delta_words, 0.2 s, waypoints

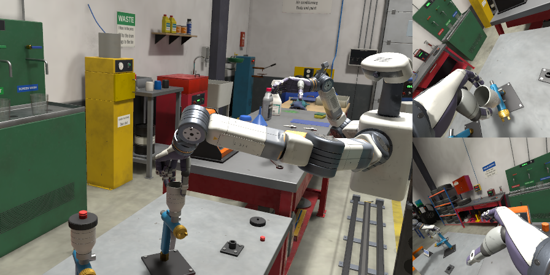R 349 184 1631, -46 43 -78, -88 -31 35, 96, tips 15 -12 123, 21 106 124, 4 106 125, -13 107 122, -28 104 102. L -61 384 1003, 0 100 0, 53 0 -85, 62, tips 15 -8 124, 24 -85 126, 6 -85 125, -10 -40 64, -22 -39 58. Base. Camera 654, 1 24 97, 100 -5 0

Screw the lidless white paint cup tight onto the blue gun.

R right 0 L down 1 near 1 ccw 18 open 1t500500500i500499500m500499500r500500501l500500502 B500500500
